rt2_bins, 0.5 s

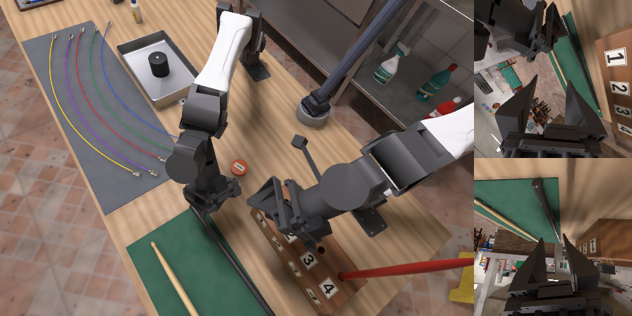R 446 156 873, 6 67 -74, -96 -16 -22, 36. L 367 227 996, 73 -16 -66, -51 52 -68, 55. Camera 509 314 1471, -28 -37 -88, -87 48 8

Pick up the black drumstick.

0 130 130 127 128 124 130 153 128 128 128 127 128 129 68
